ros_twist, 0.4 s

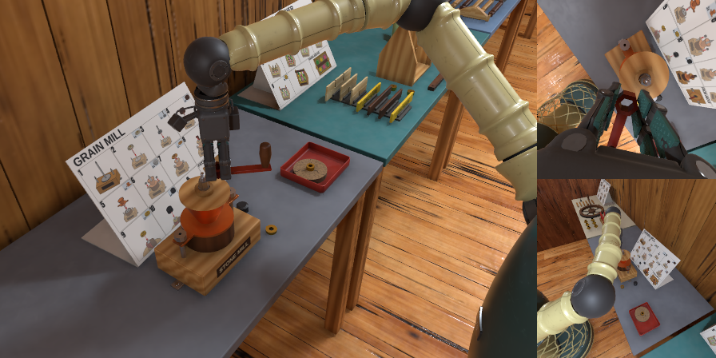R 754 -95 292, -1 1 -100, 47 -89 -1, 30. Base. Camera 398 615 903, 25 -73 -63, -95 -33 0

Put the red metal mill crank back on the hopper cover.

twist: {linear: {x: 0.094, y: -0.025, z: -0.044}, angular: {x: 0.01, y: 0.02, z: -0.39}}
gripper: {position: 0.000}
cmd_vel: {linear: {x: 0.000, y: 0.000}, angular: {z: 0.000}}
